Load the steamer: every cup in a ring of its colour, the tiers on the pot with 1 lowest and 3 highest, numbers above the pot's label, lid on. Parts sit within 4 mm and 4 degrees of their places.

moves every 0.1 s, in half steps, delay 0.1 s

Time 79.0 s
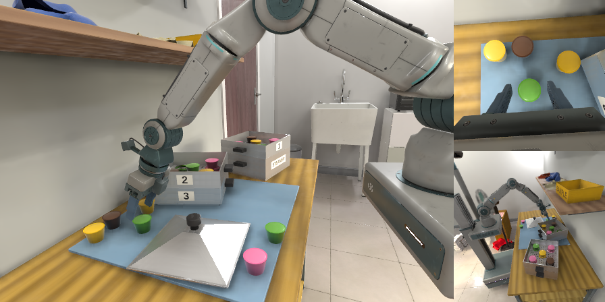C516 R438581399459590516536500593063e523470365

R502542497
R501548498
R500532500
R500518500
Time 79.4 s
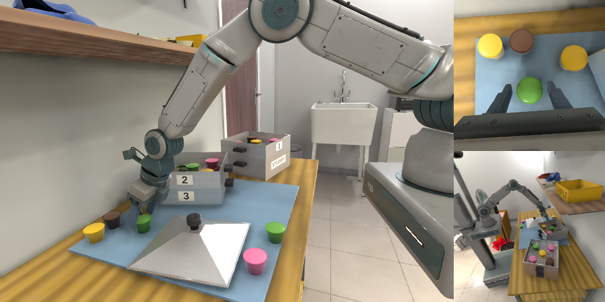C516 R438587399459590516536500593063e521474366

hold
hold
R503498499500502500482
hold
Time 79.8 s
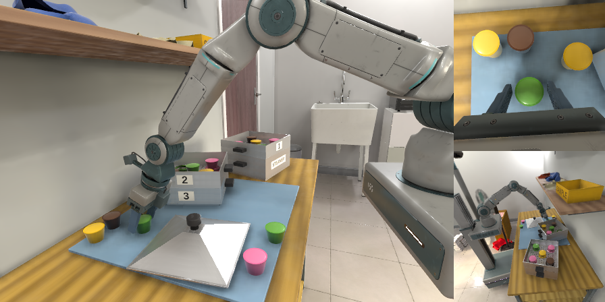C516 R438590399459590516536500593063e520475367

R500500500500500500500
hold
hold
R500500500
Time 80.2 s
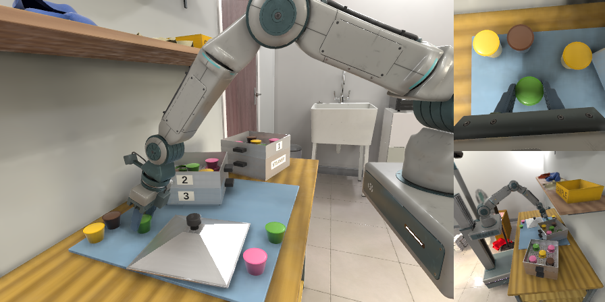C516 R438589399459590516536500593047e521475366

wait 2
R500478500
R502454501
R512430511500504500500
R527420524500508500500
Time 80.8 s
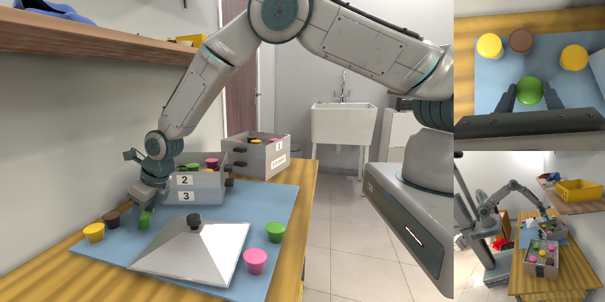C516 R438585399459590516536500593047e522472366

R542416538500512500500
R550418551500516500500
R552426565500518500500
R551434577500518500500e536454511
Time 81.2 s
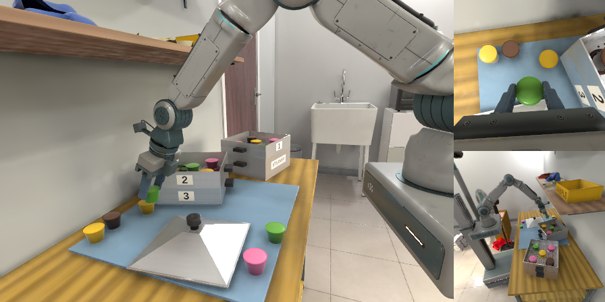C516 R446569406460590519543500590047e530459366

R549444587500518500500e529466518
R544454594499518497500e522476528
R536466603501518498500
R527478609500518500500
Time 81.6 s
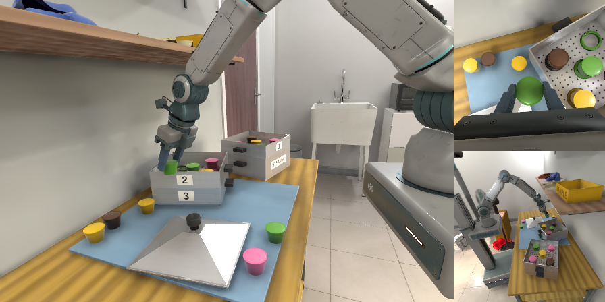C516 R456556423463590524555500584047e537451370

R518490612500518500500
R508496615500518500500
R496504614500518500500
R486508612500518500500
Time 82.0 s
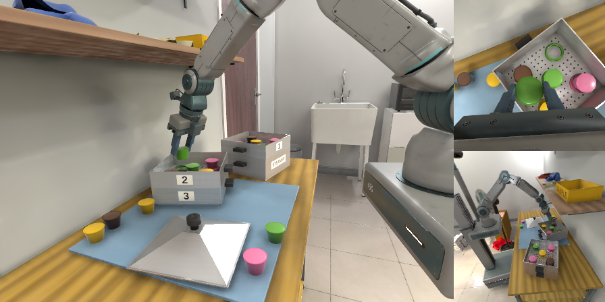C516 R460553446467590528565500576047e536453380

R477514603500518500500
R471514592502518501500
R471516570502516501500
R476514549502510501500
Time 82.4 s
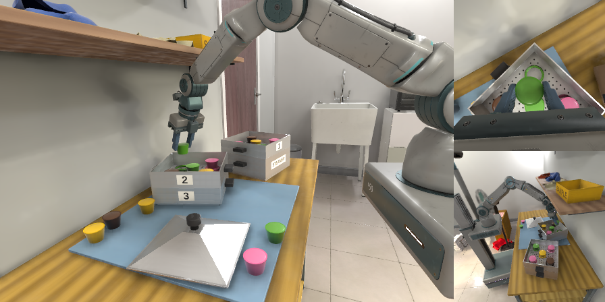C516 R457556467471590532574500567047e530465391

R485510526500504500500
R495502511500502500500
hold
hold
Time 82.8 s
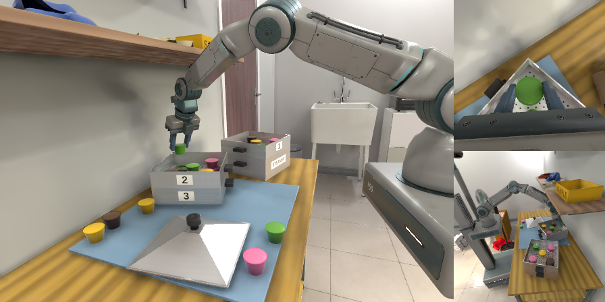C516 R453558474473590533578500563047e527473395

hold
hold
R501526498
R504554498
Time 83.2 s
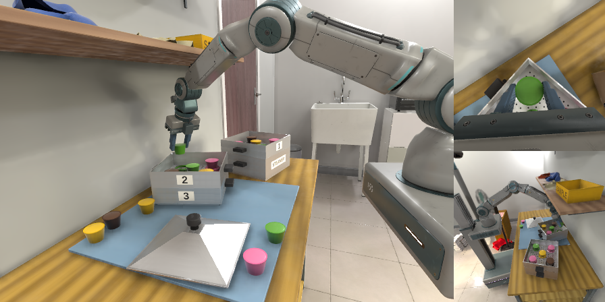C516 R453558474472590534578500563047e527473395

R503572499
R500564500
R501546498
R502524501500500500516
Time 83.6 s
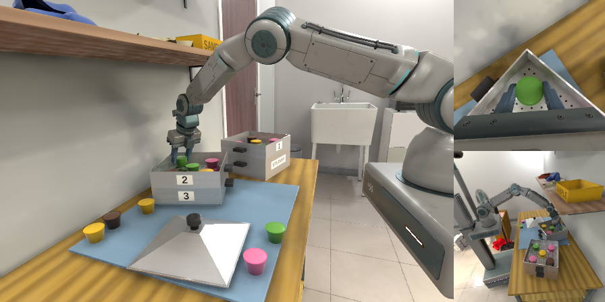C516 R454572474472590534578500563047e525478397

R502508501
hold
hold
hold
hold
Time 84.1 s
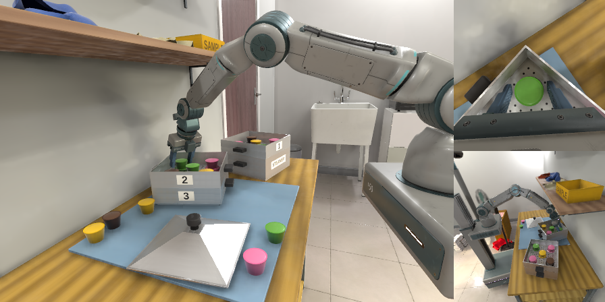C516 R454574474472590534578500563063e524480397

R500460500
R501426496500498500500e511462481
R505420475495488497500e517450483
R510450451490476490500e521452490
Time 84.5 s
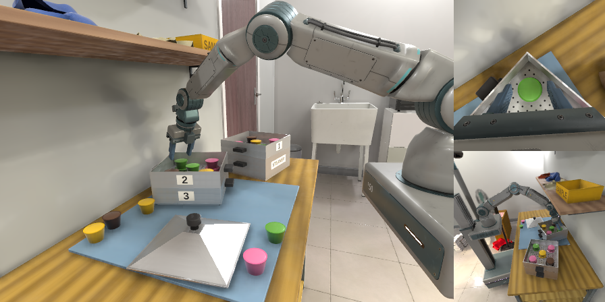C516 R454564473472590533577500564063e525476396

R513470436487470486500
R517482426487470486500
R517490422489470485500
R517494422489470485467
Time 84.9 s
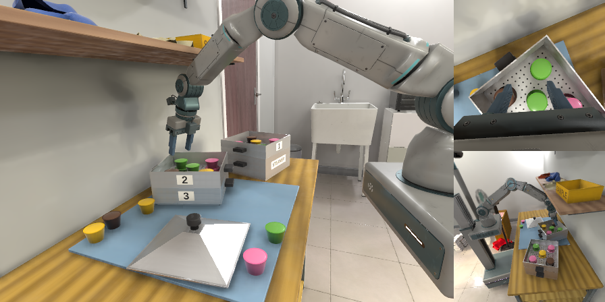C516 R457558460475595520562500578063e529467393

R519498423491468484500
R521502424491470484500
R520506426493470483500
R516510431493470483500
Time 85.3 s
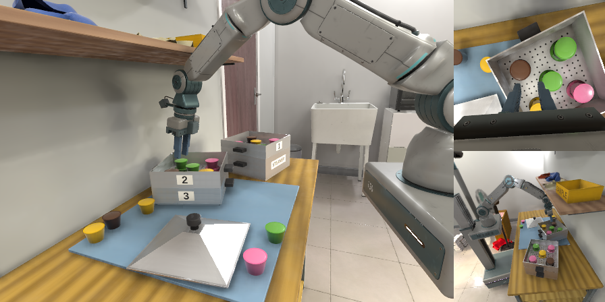C516 R460558444482598509544500590030e532461389

R517512441493470483500
R517516451494470484500
R513518463495468482500
R508520474497470483500
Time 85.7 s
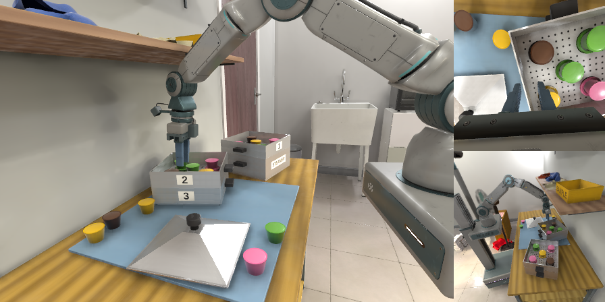C516 R463561432493600502523500597030e532460387

R504512488498482489500
hold
hold
R500500500
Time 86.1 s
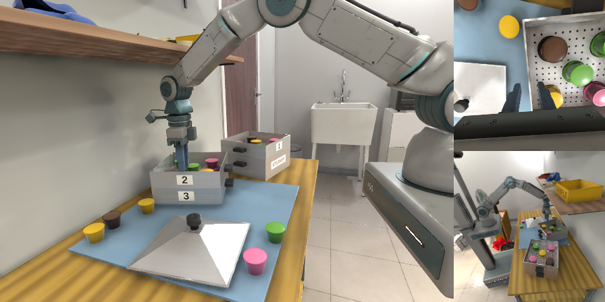C516 R464563429500600500512500599030e530463387

R500504500
R500522500
R497542501
R497556501
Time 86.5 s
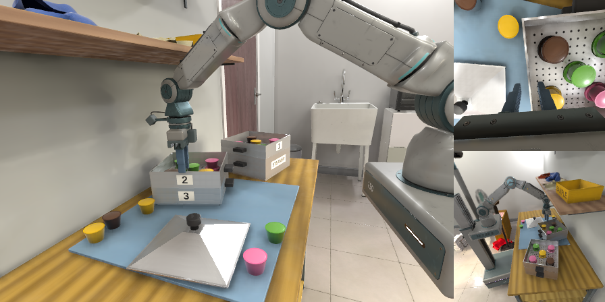C516 R464566429500600500512500599030e529464387

R499554502
R502542501
R500528500
R501514498
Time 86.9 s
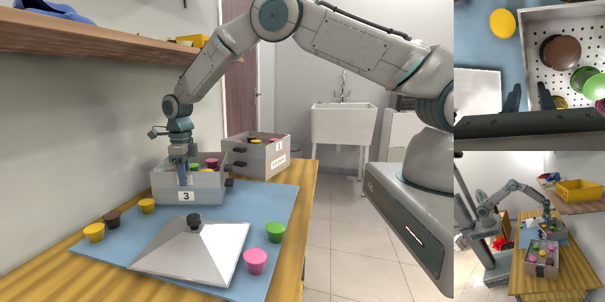C516 R464576430500600500512500599030e526469388

hold
R500500500
R500500500500500500470
R500500500
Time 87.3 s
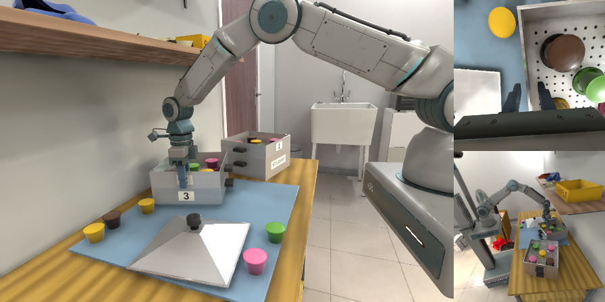C516 R464577430500600500512500599030e526470388

hold
hold
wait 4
R499498502
hold
